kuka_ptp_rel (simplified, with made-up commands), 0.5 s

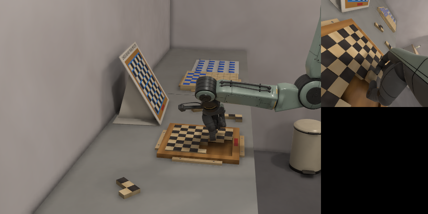R joints -36 3 93 -37 -109 84, 438 116 36, -19 -10 -98, 50 -87 -1, 12, tips 23 34 129, 24 77 131, 8 54 76, -13 51 67. Torso joints 826. Base. Camera -308 1290 660, 62 -71 -34, -76 -66 0

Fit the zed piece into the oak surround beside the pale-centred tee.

PTP_REL {A1 -0.12, A2 -0.06, A3 -0.64, A4 0.16, A5 0.49, A6 0.54}
GRIP(0.0)
